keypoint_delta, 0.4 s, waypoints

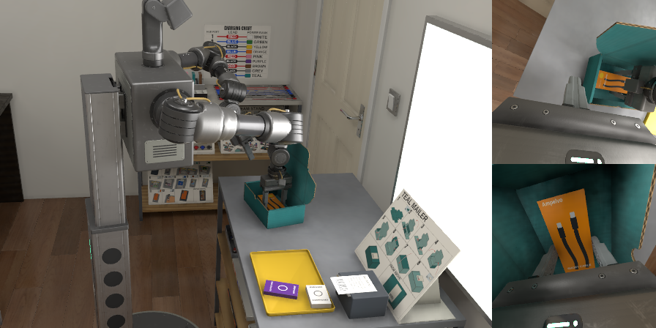R 157 992 1762, 0 100 0, -93 0 -38, 63. L 64 876 1933, 45 89 1, 37 -17 -91, 0. Base. Camera 1821, 2 43 90, 100 -5 0

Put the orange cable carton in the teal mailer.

R500504500513499506486499494 L500500500 B500500500
